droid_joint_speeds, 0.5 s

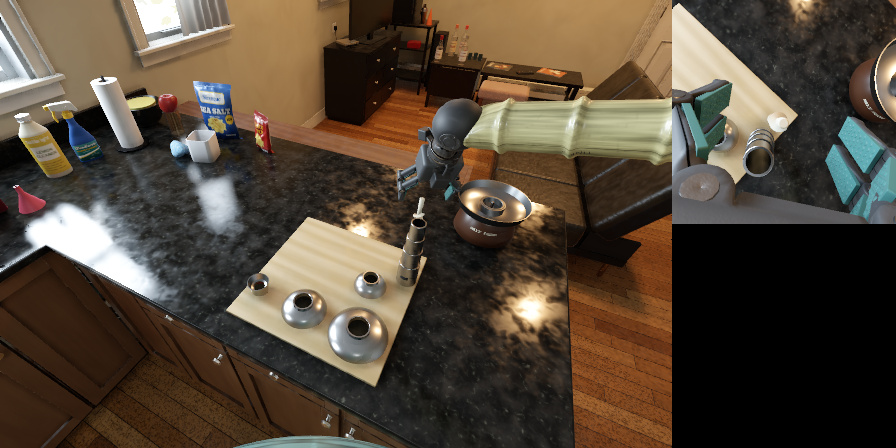R joints 113 29 69 106 84 62 61, 788 19 285, 40 13 -91, 32 -95 0, 99. Torso joints 799. Base. Head 18 42. Camera 129 25 741, 71 23 -67, 31 -95 0

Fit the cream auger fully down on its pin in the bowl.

[-0.09, -0.05, -0.05, -0.08, -0.08, -0.08, 0.01, 0.28, 0.000, 0.000, 0.000, 0.000, 0.00, 0.00]
